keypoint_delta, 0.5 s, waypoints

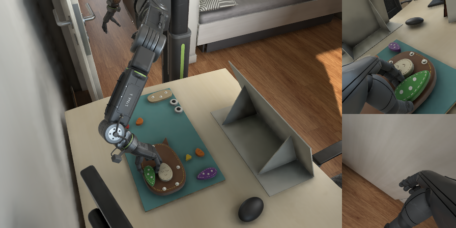R -384 883 1570, 27 96 8, -90 28 -34, 81, tips 13 -10 103, 18 89 104, 3 90 105, -11 90 102, -24 88 86. L -71 777 450, 5 97 -23, -98 0 -18, 35, tips 13 -13 105, 21 -62 106, 5 -59 106, -8 -34 54, -18 -33 48. Base. Camera 1571, 0 74 67, 100 0 0

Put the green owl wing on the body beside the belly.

R500500500 L496490499483501497519501503t500506500i500490500m500485499r500500500l500500501 B500500500
